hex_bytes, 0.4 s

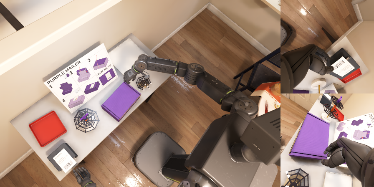R 96 1039 469, 19 98 9, -88 21 -42, 16, tips 12 25 104, 18 53 105, 3 54 105, -11 54 102, -23 56 92. L -205 1107 -83, -70 17 69, -13 -98 12, 20, tips 13 -23 104, 17 -56 105, 3 -56 106, -10 -57 102, -23 -58 92. Base. Camera 1194, 14 93 34, 99 -15 0

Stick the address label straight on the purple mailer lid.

800800800800800800CC58008008008008008008008008008008008008008008007FB7EC830800800800BDE800800800800800800800800800800800800800800800800800800
